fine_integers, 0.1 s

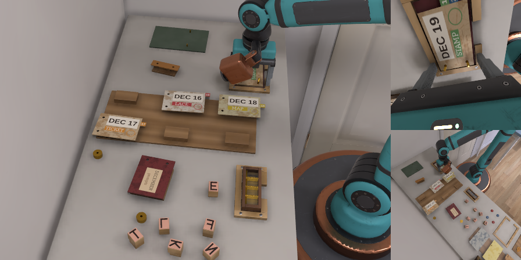R 326 -316 20, 0 0 -100, -93 38 0, 90. Camera 795 606 906, -22 -64 -73, -95 30 2
32619,-31645,2010,-17539,26053,39,8954

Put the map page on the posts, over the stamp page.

32671,-31606,3052,-17484,26096,58,8944
